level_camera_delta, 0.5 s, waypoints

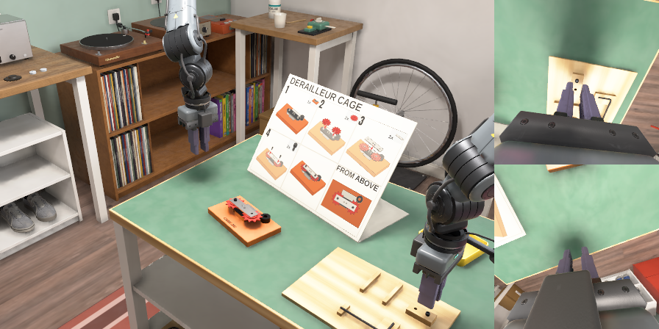R -127 594 1161, 0 100 0, -81 0 -59, 20. L 335 633 648, 0 100 0, -69 0 -73, 16. Base. Camera 1539, 0 49 87, 100 0 0

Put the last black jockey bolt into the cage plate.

R500500500500500500500 L503531498500500500500 B500500500
